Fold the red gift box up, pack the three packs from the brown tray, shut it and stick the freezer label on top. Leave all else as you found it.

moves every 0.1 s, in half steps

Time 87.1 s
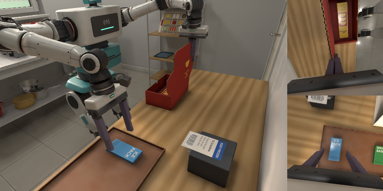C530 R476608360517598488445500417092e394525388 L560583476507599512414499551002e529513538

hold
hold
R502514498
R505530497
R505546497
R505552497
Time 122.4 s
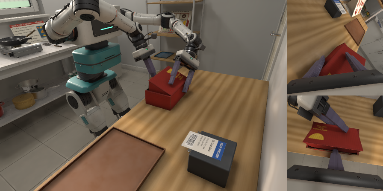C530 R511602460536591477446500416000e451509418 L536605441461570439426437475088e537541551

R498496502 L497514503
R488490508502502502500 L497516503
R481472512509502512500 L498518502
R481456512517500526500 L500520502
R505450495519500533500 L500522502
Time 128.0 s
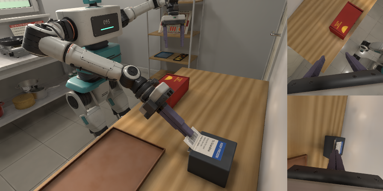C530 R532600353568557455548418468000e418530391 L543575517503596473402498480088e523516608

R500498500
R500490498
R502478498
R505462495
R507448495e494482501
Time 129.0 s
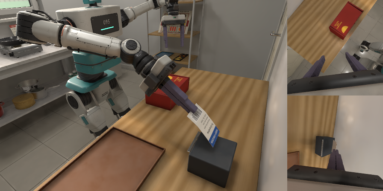C530 R534579358568557455548418468000e415521391 L543575517503596473402498480088e523516608

R487490618
R482502633e500490502
R481502637
R482502640500500500500
R482502640
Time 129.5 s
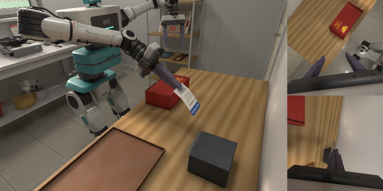C530 R528579395569556455547417469000e417519392 L543575517503596473402498480088e523516608

R483502638500498500500e555490521
R482502640498498498500e569482532
R482504640e580474543
R483504638
R483502636500500500500
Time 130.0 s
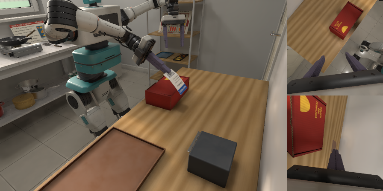C530 R523579432570555455546416470000e436515402 L543575517503596473402498480088e523516608

R483502629
R487500602
R491502568
R497502532
hold
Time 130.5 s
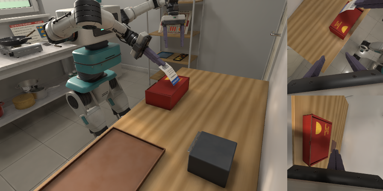C530 R521579452570555455546416470000e452516415 L543575517503596473402498480088e523516608

R500500500
hold
hold
hold
R500508500
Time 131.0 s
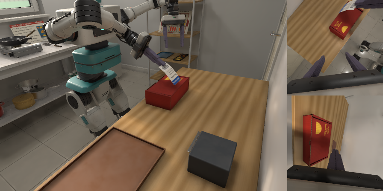C530 R521579452570555455546416470000e452516415 L543575517503596473402498480088e523516608

R498516502
R497526505e509506506
R496534507498498500500
R492534506
R488532508
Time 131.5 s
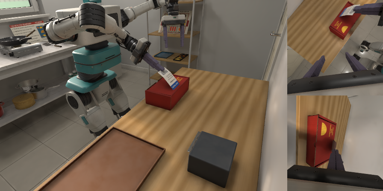C530 R519587453571554455546416471000e454519417 L543575517503596473402498480088e523516608

R488532508
R488532508
R486532507
R488530509
R490532508
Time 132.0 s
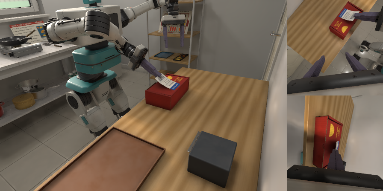C530 R516596455571554455546416471000e457525419 L543575517503596473402498480088e523516608

R492532506
R493526503
R496518501500500500514
R498510500
hold
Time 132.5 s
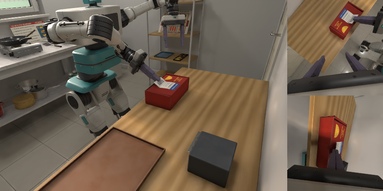C530 R515601456571554455546416471000e459529420 L543575517503596473402498480088e523516608

hold
hold
hold
hold
hold
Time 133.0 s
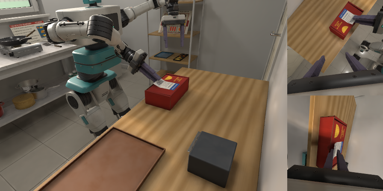C530 R515601456571554455546416471014e459529420 L543575517503596473402498480088e523516608

hold
R495496503
R492494506
R485490511e507480514
R478484514e508464518
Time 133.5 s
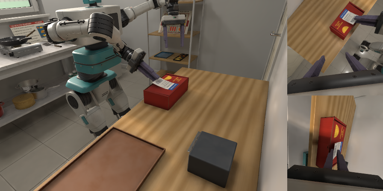C530 R512599458571554455546416471014e460527422 L543575517503596473402498480088e523516608

R478482514e508464520
R481486512e506474518
R488492508e504486509
Re502494502
hold
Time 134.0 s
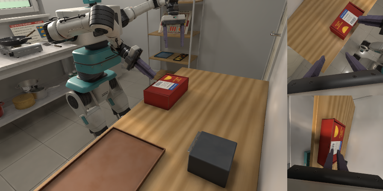C530 R509597460571554455546416471014e461521425 L543575517503596473402498480088e523516608

hold
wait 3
R502500502
hold
hold
hold
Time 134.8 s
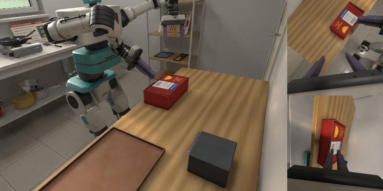C530 R509597460571554455546416471014e461521426 L543575517503596473402498480088e523516608

R506494493514496509526
R514486485530494521540
R522480474544490533540
R529482472557484540540
R533494473562482541540
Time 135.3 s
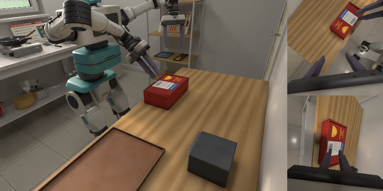C530 R513594455557579480566441453040e442516406 L543575517503596473402498480088e523516609

R534508475562484541526
R534520475561486539500
R532524475557486536500
R520530482541488526500
R510534494520492511500
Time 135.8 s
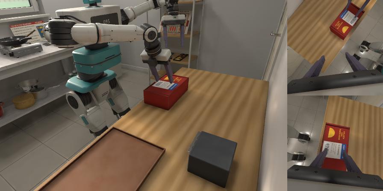C530 R522599448527591531584494446066e435528398 L543575517503596473402498480088e523516609

R502532500
R500522500500500500500
R500514500
hold
hold
hold
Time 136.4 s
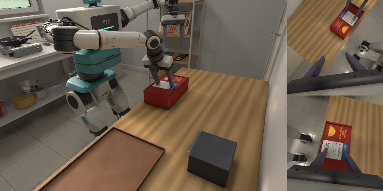C530 R522603448525591534584496447065e436532398 L542575517503596473402498480088e523516608

R500496500
R500480500
R500476500
R498488500500500500460
R498498500500500500460
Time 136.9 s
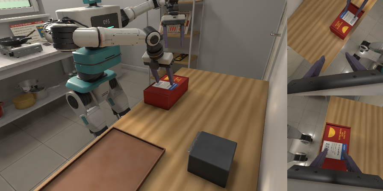C530 R522600448525591534584496447065e435530398 L543575517503596473402498480088e523516609

R500500500500500500460
R500500500500500500460
R500500500500500500466
hold
hold
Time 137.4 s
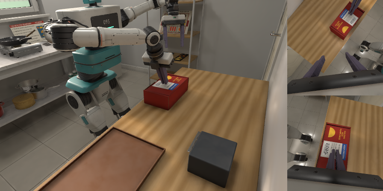C530 R522600448525591534584496447000e435530398 L543575517503596473402498480088e523516608

hold
hold
R500504500
R500508500
R500512500
R502516500
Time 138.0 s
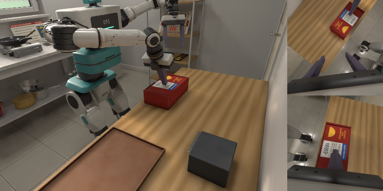C530 R522601448525591534584496447000e435531398 L543575517503596473402498480088e523516608

R502516500
R500512500
hold
R500508500
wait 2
R498490500
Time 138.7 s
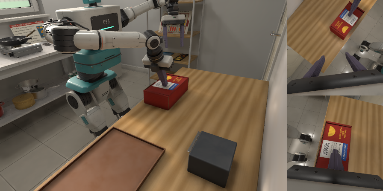C530 R522603448526591534584496447000e436532398 L542575518503596473402498480088e523516608

R496468501500500500540
R485434501500500500540
R469416501500500500540
R442422501500500500540
R418440502500500500540e432462476
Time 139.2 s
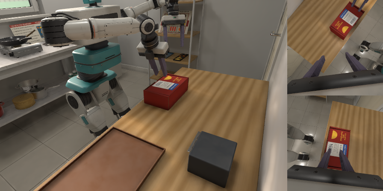C530 R515587449526591534584496446044e429525395 L543575518503596473402498480088e523516609

R407448501502500500540
R405450503502500502525
R405452503
R409456502
R430466502
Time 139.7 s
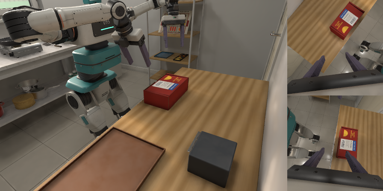C530 R490574449526590534584496446090e407519390 L543575517503596473402497480088e523516608

R452476501
R477488501
hold
hold
hold
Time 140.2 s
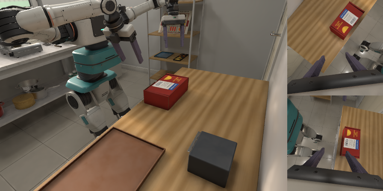C530 R484570449525591534584497446090e402519389 L543575517503596473402498480088e523516608

hold
hold
hold
hold
hold
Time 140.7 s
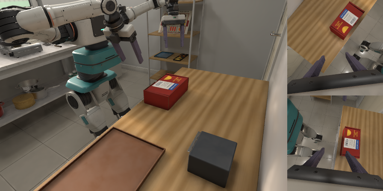C530 R484570449525591534584497446090e402519389 L543575517503596473402498480088e523516608

hold
hold
hold
hold
hold
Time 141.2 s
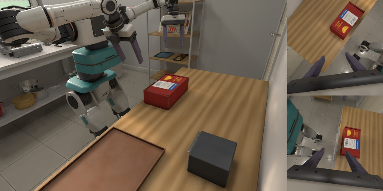C530 R484570449525591534584497446090e402519389 L543575517503596473402498480088e523516608

done
